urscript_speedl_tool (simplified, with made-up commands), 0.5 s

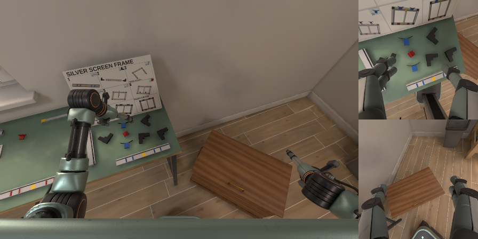R 485 648 212, 46 73 50, 63 13 -77, 126, tips 0 -75 146, 12 74 147, -12 74 147. L -271 633 415, 11 95 28, 99 -11 -3, 94, tips 0 58 146, 12 -53 147, -12 -53 147. Base. Head 0 56. Camera 801, 0 83 56, 100 0 0

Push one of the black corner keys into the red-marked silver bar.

right: speedl(in_tool([-0.001, 0.000, 0.000, 0.00, 0.00, 0.00]), a=5)
right: rq_move(0)
right: set_thumb([0.000, 0.000, 0.000])
right: set_index([0.000, 0.000, 0.000])
right: set_middle([0.000, 0.000, 0.000])
left: speedl(in_tool([-0.033, 0.050, 0.084, 0.07, -0.25, -0.15]), a=5)
left: rq_move(131)
left: set_thumb([0.000, -0.025, 0.000])
left: set_index([0.000, 0.034, 0.000])
left: set_middle([0.000, 0.034, 0.000])
set_base([0.000, 0.000, 0.000])
set_head([0.00, 0.00])
